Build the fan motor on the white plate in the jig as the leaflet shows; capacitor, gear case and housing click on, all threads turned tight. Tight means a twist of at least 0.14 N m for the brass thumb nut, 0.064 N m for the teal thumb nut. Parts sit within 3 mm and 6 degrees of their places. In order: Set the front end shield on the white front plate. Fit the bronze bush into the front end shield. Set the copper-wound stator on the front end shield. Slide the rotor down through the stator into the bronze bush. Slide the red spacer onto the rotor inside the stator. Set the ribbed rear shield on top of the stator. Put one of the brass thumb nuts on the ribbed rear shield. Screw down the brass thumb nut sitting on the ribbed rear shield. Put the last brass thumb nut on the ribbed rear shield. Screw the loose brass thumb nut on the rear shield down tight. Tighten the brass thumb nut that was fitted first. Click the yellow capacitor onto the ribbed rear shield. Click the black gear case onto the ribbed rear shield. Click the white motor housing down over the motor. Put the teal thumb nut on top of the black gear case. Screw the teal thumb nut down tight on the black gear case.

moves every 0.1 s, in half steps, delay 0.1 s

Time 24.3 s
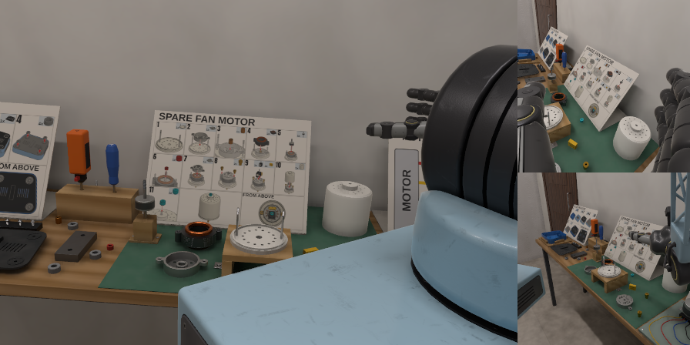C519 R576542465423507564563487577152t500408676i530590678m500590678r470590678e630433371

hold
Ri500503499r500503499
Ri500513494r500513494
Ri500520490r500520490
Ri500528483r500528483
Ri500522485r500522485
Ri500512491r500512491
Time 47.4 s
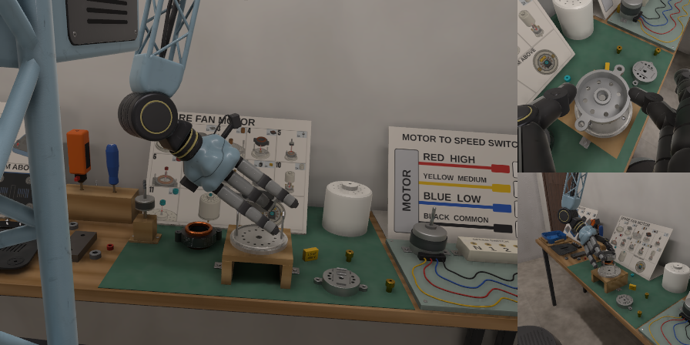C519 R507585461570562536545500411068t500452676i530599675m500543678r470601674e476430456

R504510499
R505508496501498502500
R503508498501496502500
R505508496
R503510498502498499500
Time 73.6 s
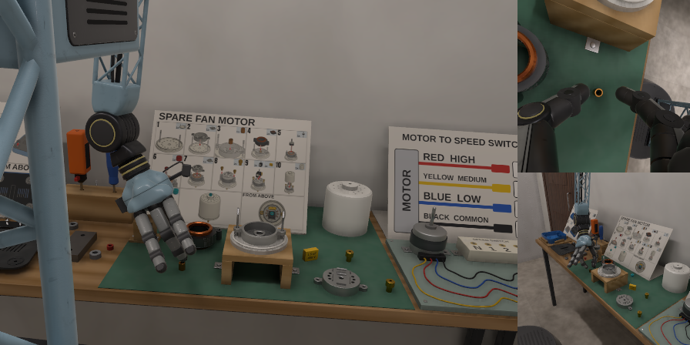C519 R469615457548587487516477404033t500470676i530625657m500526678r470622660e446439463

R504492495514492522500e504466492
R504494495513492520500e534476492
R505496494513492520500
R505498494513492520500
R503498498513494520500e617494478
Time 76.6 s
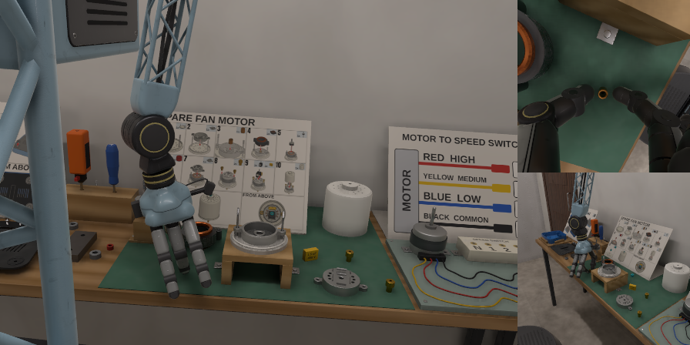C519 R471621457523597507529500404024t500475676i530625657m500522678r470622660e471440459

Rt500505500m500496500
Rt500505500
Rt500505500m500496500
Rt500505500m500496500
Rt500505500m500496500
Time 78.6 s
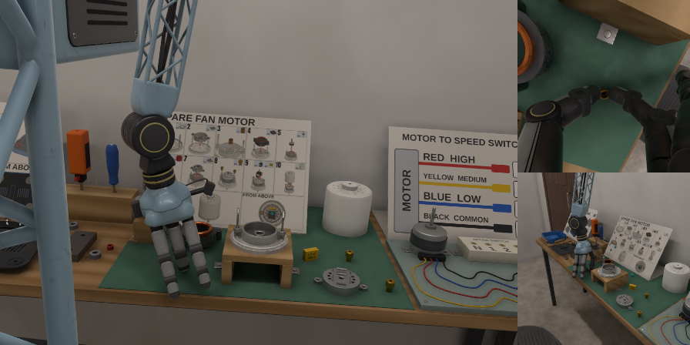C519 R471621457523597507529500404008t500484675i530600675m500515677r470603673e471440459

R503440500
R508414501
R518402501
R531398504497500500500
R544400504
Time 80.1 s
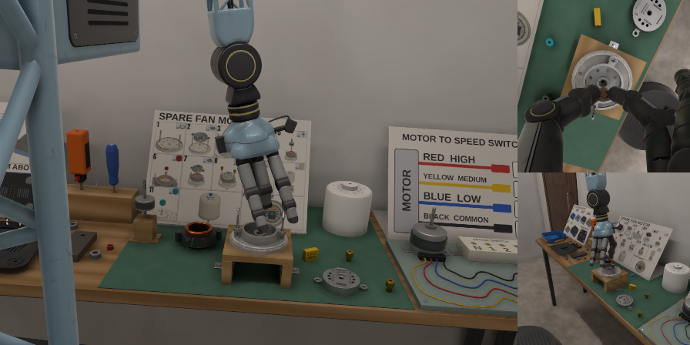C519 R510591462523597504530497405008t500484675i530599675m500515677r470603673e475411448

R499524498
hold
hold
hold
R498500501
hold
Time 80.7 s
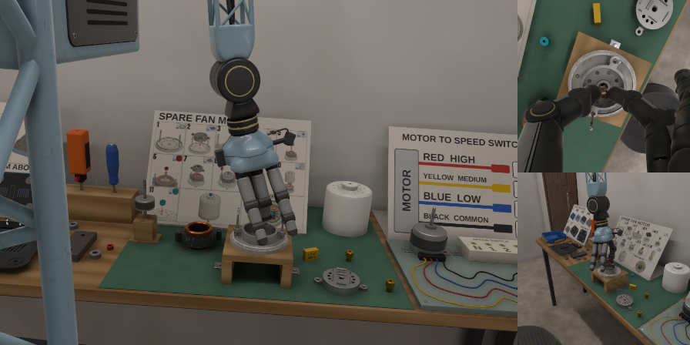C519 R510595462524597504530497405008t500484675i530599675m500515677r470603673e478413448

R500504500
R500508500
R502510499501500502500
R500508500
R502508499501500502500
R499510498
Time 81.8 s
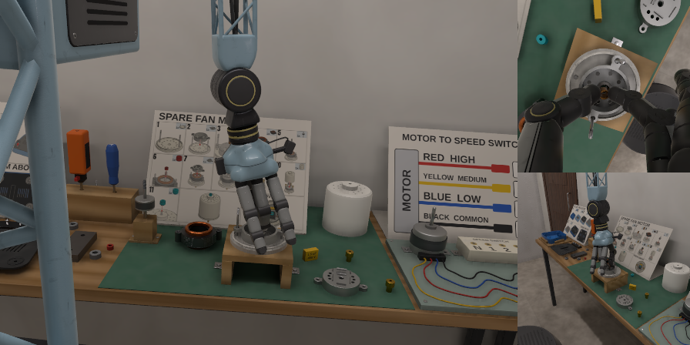C519 R510599462523597505530498405008t500484675i530599675m500515677r470603673e483418448

R502504499
R500504500
R500504500
R500504500
R500504500
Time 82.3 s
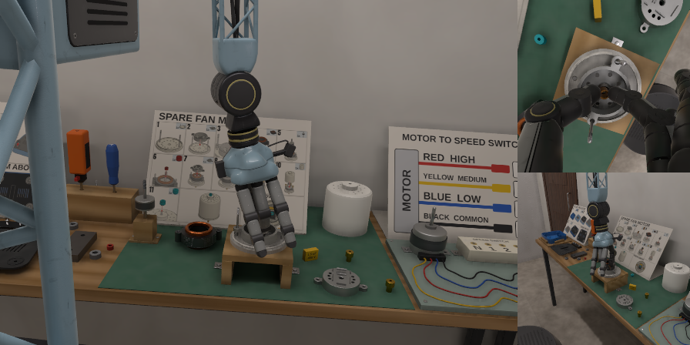C519 R510601462523597505530498404008t500484675i530599675m500515677r470603673e484419448

R500504500
R499504498
R499504498
R499506498
R500500500
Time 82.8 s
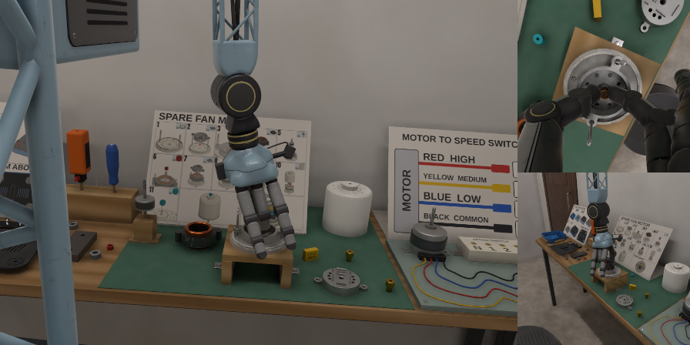C519 R510601462523597505530498404008t500484675i530599675m500515677r470603673e484420449

hold
hold
hold
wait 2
Rt500509497
Rt500504498m500492497r500502499
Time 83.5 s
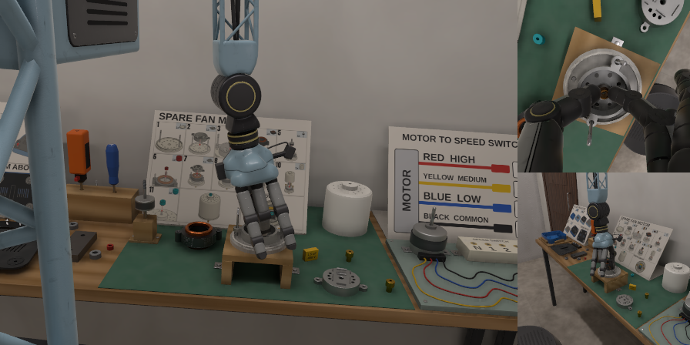C519 R510601462523597505530498404008t500484675i530599675m500515677r470603673e484419448

Rt500499500m500500501r500501500
Rm500501500
hold
Rt500500499m500501499r500499501
Rt500498500i500503498m500501500r500501499
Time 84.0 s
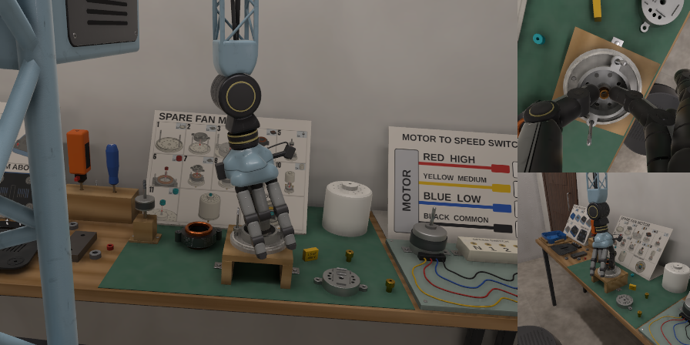C519 R510601462523597505530498404012t500482675i530599675m500517678r470603673e484419448

Rt500497500m500501500r500502499
hold
Ri500503499r500502499
Ri500505497r500504498
R498496501
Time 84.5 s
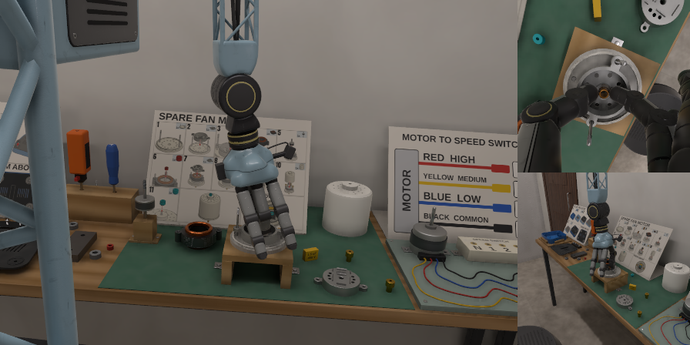C519 R510601462523597505530498404014t500480675i530604672m500518677r470606671e484419448

R498492501
R500484500
R502478499i500505497r500506496
R502472499i500511492r500511492
R500470500i500514490
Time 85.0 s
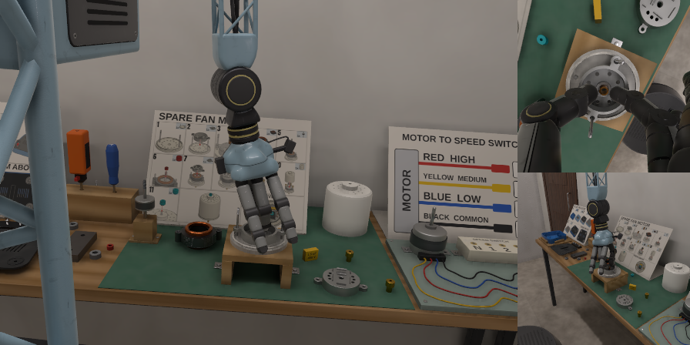C519 R510597462523597505530498405015t500480675i530611668m500518678r470612668e482415447

R500476500t500499501i500512491r500506496
Ri500508494m500501501r500505495
Ri500504497r500507494
Rr500507494
hold
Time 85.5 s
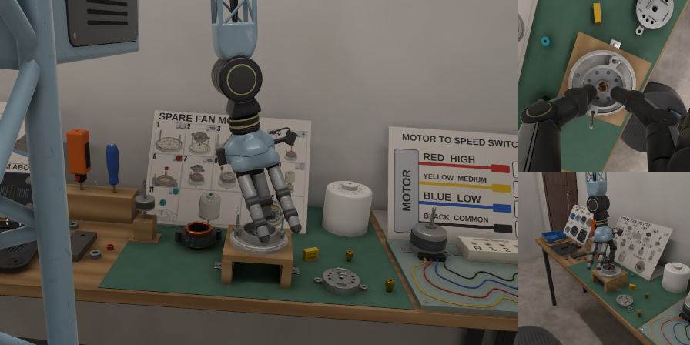C519 R510594462523597505530498404017t500479676i530623658m500519678r470624658e480412447

R500494500t500497500i500501499m500503500
R500488500t500493500i500501499m500507500r500502498
R500480500t500490500m500510500
R498474501t500488500m500511500
R495470504500500497500t500488500m500511500
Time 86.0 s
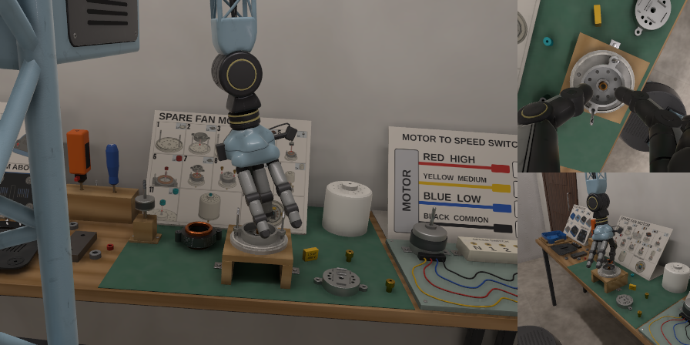C519 R510590462523597505530498405035t500470676i530625657m500529679r470622659e478409446

R491470505500502497500t500488500m500511500
R485470509500502497500t500488500m500512500
R481472515502502496500t500488499m500512499
R473478518501502494500t500487499m500512499
R470482520501502494500t500487500m500512500
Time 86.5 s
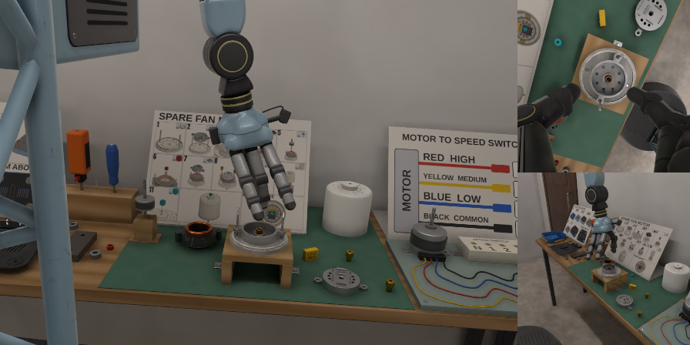C519 R506583465526596506528498404070t500453676i530625657m500546678r470622659e466404447

R466488524501500494500t500488500m500512500
R468494524502500493500t500488500m500511500
R468500524502502493500t500488500m500511500
R467504523502502493500t500488500m500511500
R464508525502502493500t500491500
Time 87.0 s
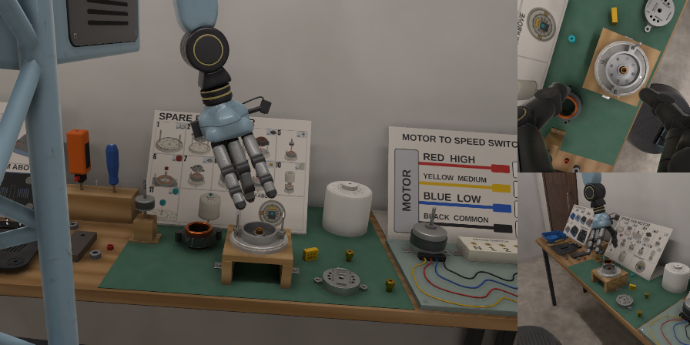C519 R497581471531595507527499404105t500435676i530625657m500563678r470622659e448405450

R467510523501502492500
R467514523501502492500
R467514523502502493500
R470516520502502493500
R471518522502502493500
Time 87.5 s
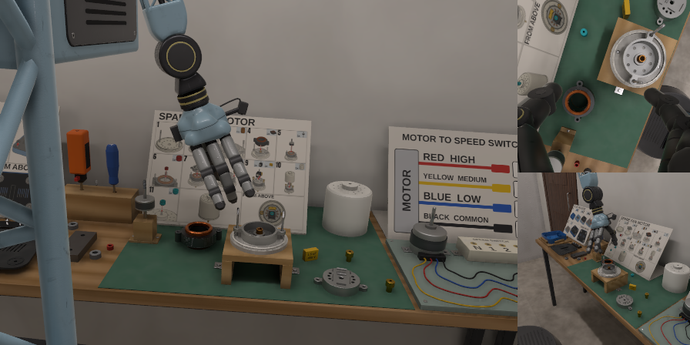C519 R488585477536593508525499403113t500431676i530625657m500567678r470622659e427412453

R470522520502502493500
R470522520504500492500
R475524520504500492500
R475528517502502493500
R475530517501502494500
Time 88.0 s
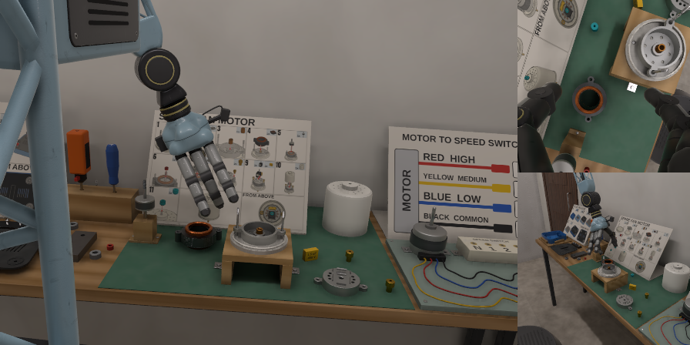C519 R481591482542590510523500403114t500430676i530625657m500567678r470622659e407425454

R475530517502500493500
R483532513502500493500e413574486
R487534513502502493500e417578483
R483534511e439570486
R487532510502500496500e463554491
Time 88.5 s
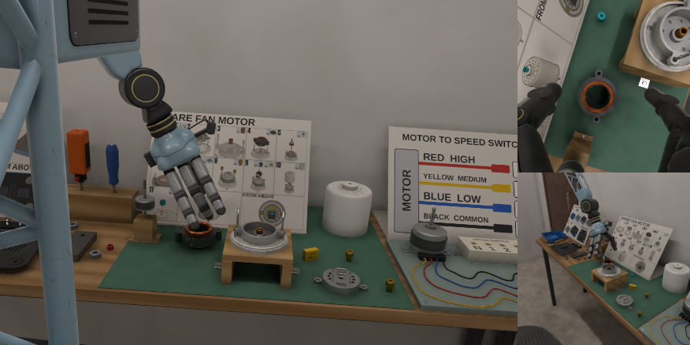C519 R476600486546588510522500402114t500430676i530625657m500567678r470622659e384444450

R495532504500500497500e475544494
R498526504500500497500
R497524502500500497500
R498522501
R499518498
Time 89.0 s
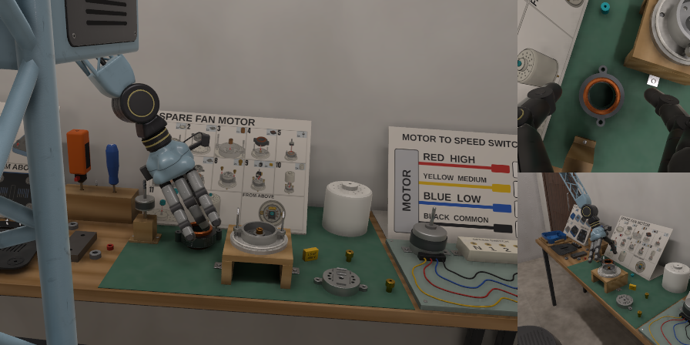C519 R475607486548587510522499402114t500430676i530625657m500567678r470622659e380454449

R500514500
R500510500
R500504500
hold
hold
R500512500t500503500m500498500r500502498
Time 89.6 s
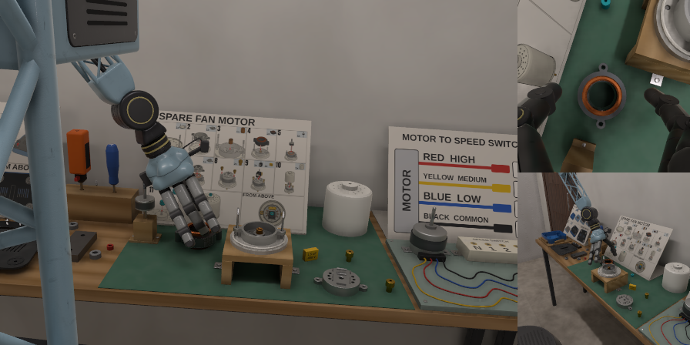C519 R475609486548587510522500402114t500430676i530625657m500567678r470622659e380456450

R497524500502500499500t500506500m500495500
R496532501
R496532501m500495500r500503497
R497530500m500496500
R497526500
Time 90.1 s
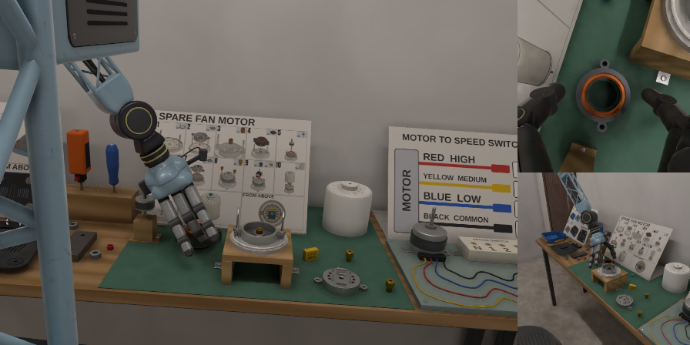C519 R474616486549587511522500402103t500435676i530625657m500562678r470621660e381462450

R498518501t500502500m500498500
R500512500t500501500m500495500r500503497
Rt500511500i500495504m500482499r500501499
Rt500502500i500500499m500501500r500504497
Ri500501499m500505500r500505496
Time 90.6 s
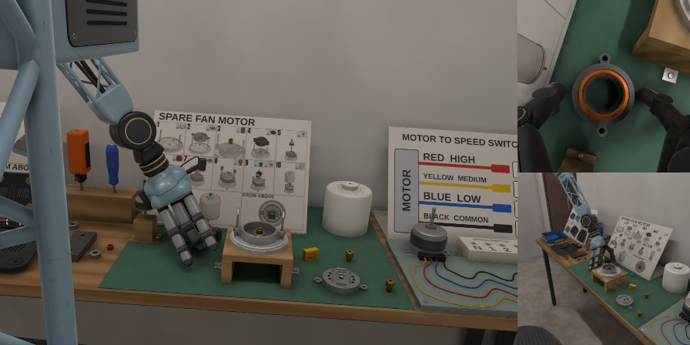C519 R474620486549587511522500402087t500440676i530622659m500550678r470620661e382464451

Rm500510500
Rt500499500m500497500
R500500500t500504500m500495500
Rt500506500
Rm500495500
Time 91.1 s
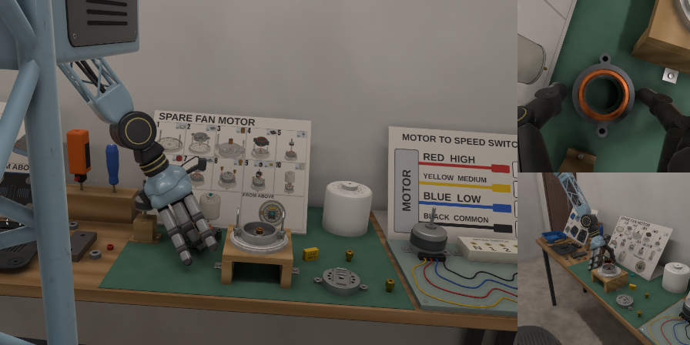C519 R474620486549587511522500402091t500440676i530625657m500554678r470623658e382464451

Rm500495500
Rm500495500
Rt500502500m500495500
Rt500504500m500500499
R500500500t500504500m500501500
Rt500504500
Rt500505500
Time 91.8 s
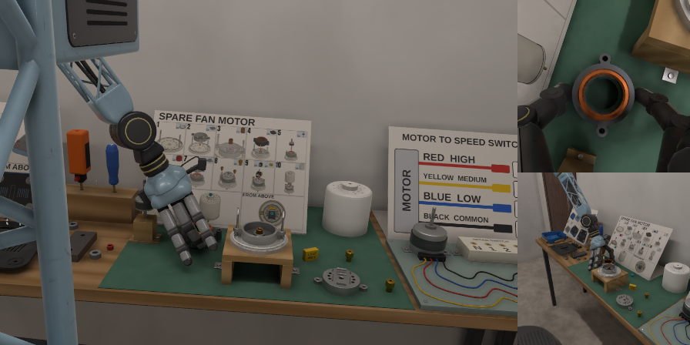C519 R474620486549587511522500402080t500448676i530625657m500551678r470623658e382464451

Ri500499501m500491499r500501499
Rt500516498i500494505m500473496r500498502
Rt500527495i500493506m500458490r500494505
Rt500531494i500492506m500455488r500491507
Rt500533493i500492506m500454487r500491507
Ri500492506r500494504
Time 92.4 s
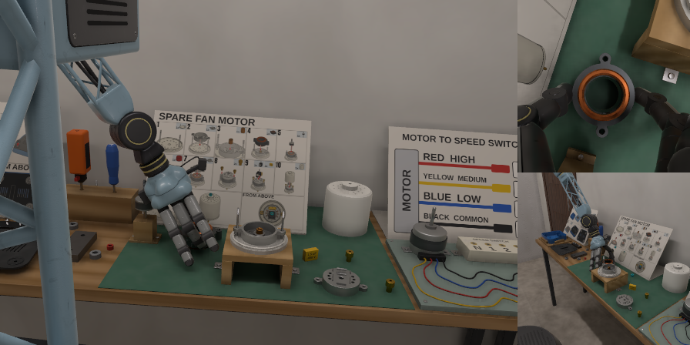C519 R474620486549587511522500402075t500450676i530616664m500548678r470612668e382464451

Rt500532493i500492505r500497502
Ri500492505
Ri500492505
Ri500492505
Ri500492505r500502498
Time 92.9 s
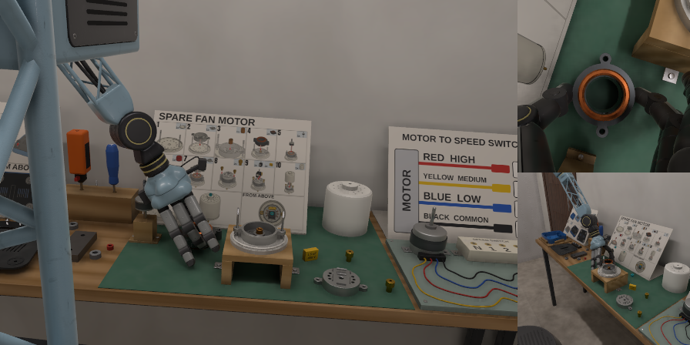C519 R474620486549587511522500402075t500450676i530604672m500548678r470606672e382465451

Ri500492504
hold
hold
R500474500500502500500
R502446499i500498501
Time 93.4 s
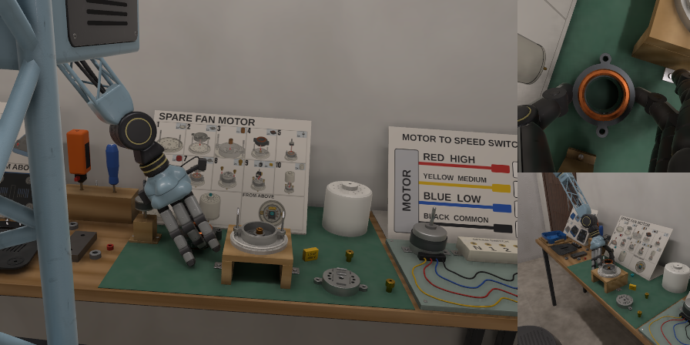C519 R474619486549587511521500402075t500450676i530596676m500548678r470602674e380464450

R505418496502506499500
R511400491502508499500
R519396485500510500500
R528400481500512500500
R542412470500514500500
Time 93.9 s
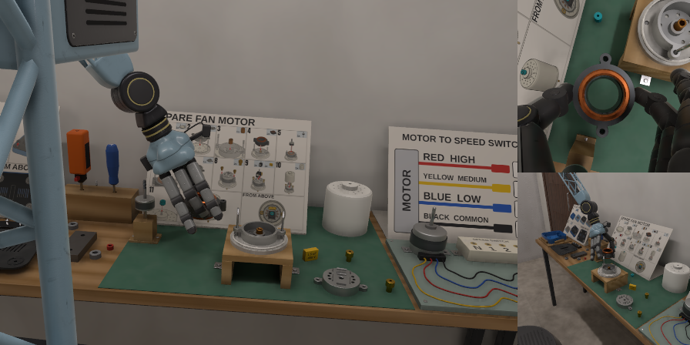C519 R478595484549587508514501401075t500450676i530594677m500548678r470602674e375449446

R552418463500514500500
R563432457499514498500
R571446451499514498500
R575460447499512498500
R577472446500512500500
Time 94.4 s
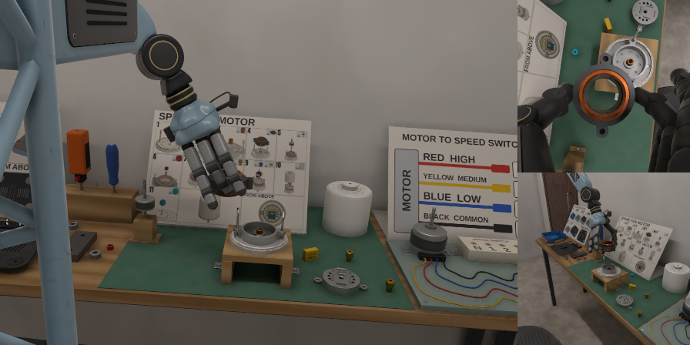C519 R494580472550587502503501400075t500450676i530594677m500548678r470602674e386434449

R574490445500510500500e599460530
R565504450498508501500e576490527
R544518466498506501500e527534519
R525524480e483562511
R507516492e477546503
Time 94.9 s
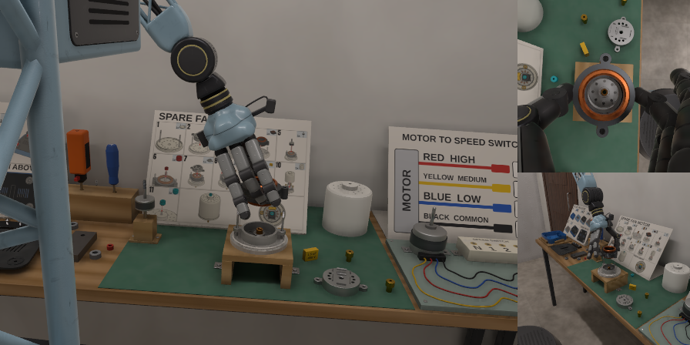C519 R509582462549587498496500400075t500450676i530594677m500548678r470602674e399435455

R502502499500500497500e490516500
hold
hold
R497498500
R496500498
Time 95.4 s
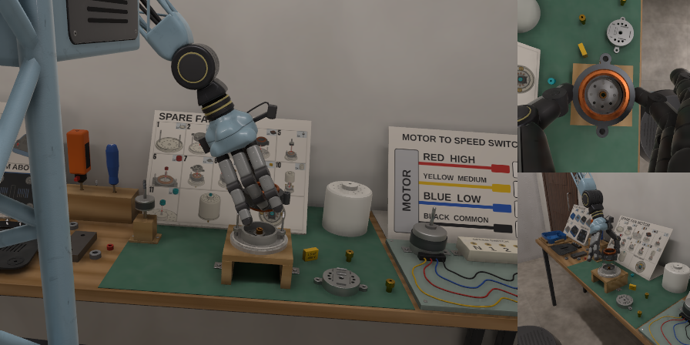C519 R509583462550587498496500400075t500450676i530594677m500548678r470602674e398438455

R498504497
R496506498500498500500
R496506498
R496506498
R499506498502498499500
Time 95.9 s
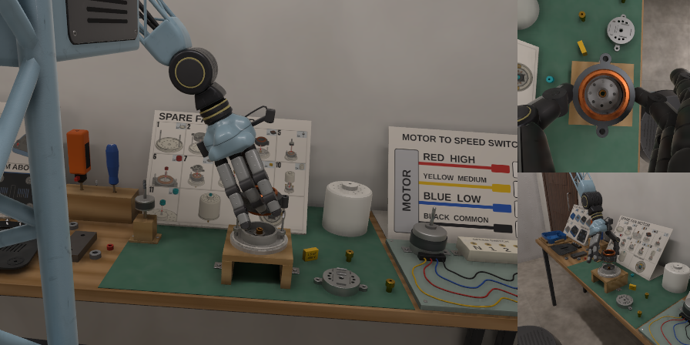C519 R509586461550587499497500400075t500450676i530594677m500548678r470602674e396441455

R499506498
R497504500
R500500500
R502500499
R499500498
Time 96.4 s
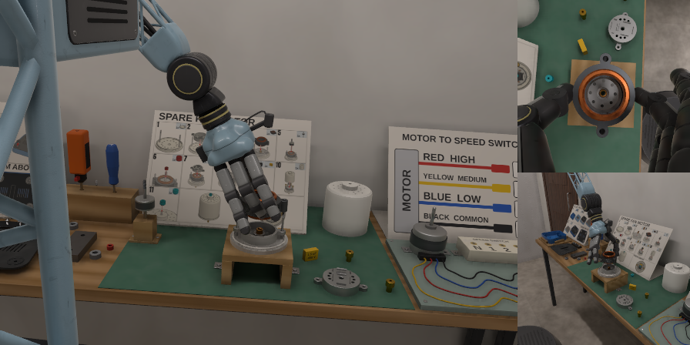C519 R509588461550586499497501400075t500450676i530594677m500548678r470602674e394445455

R497500500
R500502500
R500502500
R499504498
R499506498
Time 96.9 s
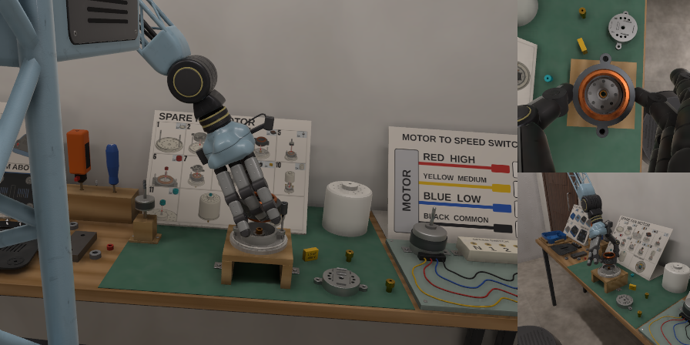C519 R509589462550586500498501400075t500450676i530594677m500548678r470602674e394447455

R499508498
R500508500
R500506500
R499506498
R499508498
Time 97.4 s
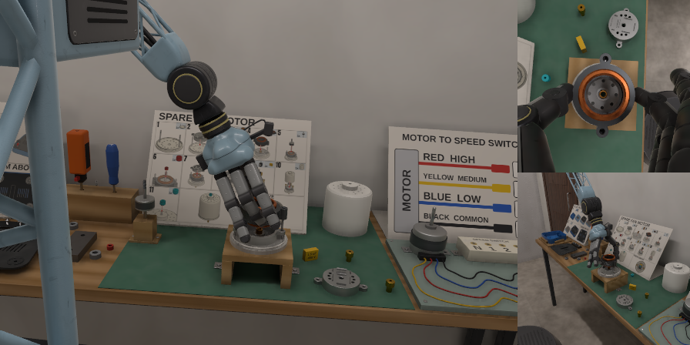C519 R509592461550586499497501400075t500450676i530594677m500548678r470602674e393450455

R499508498
R500508500
R499508498
R499508498
R497506500
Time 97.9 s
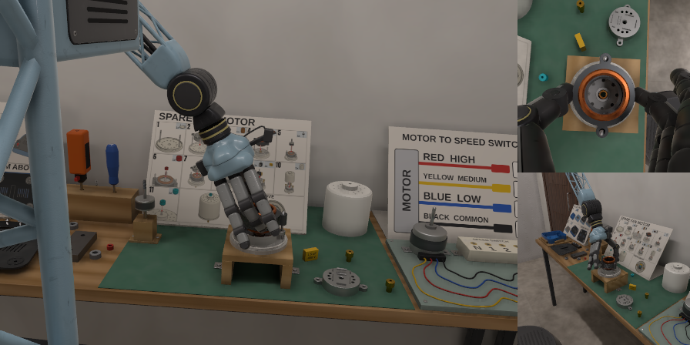C519 R509596461550586499497501400075t500450676i530594677m500548678r470602674e393454456

R499506498
R500508500
R500506500
R500504500
R497502500
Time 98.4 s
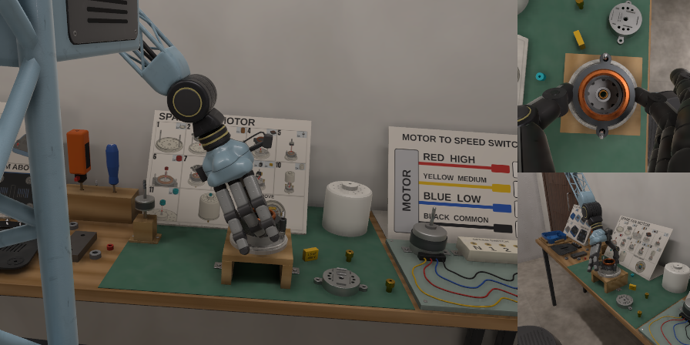C519 R509598461550586499497501400075t500450676i530594677m500548678r470602674e393456456

R497502500
hold
hold
R500496500
hold
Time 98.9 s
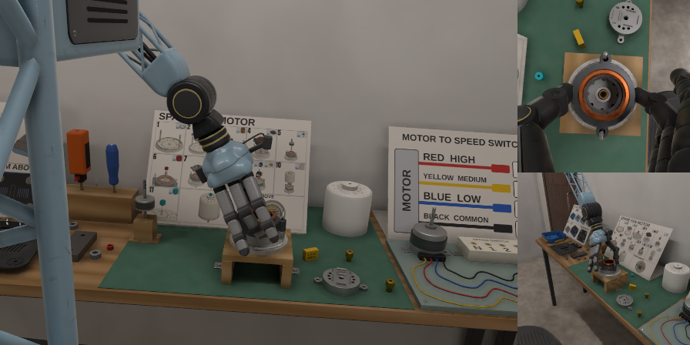C519 R509599461550586499498500400075t500450676i530594677m500548678r470602674e393456456

hold
hold
R500496500500500500500
hold
hold
hold
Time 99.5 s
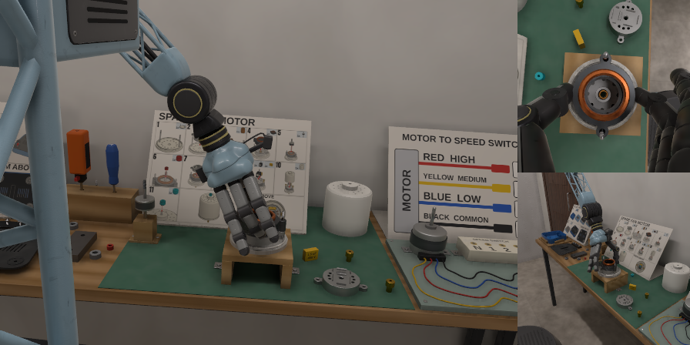C519 R509598462550586499497500400075t500450676i530594677m500548678r470602674e394456456

R500500500t500529494m500458488r500506497
Rt500513498m500480497r500503499
Rt500499500m500500501r500499500
hold
Rm500501500
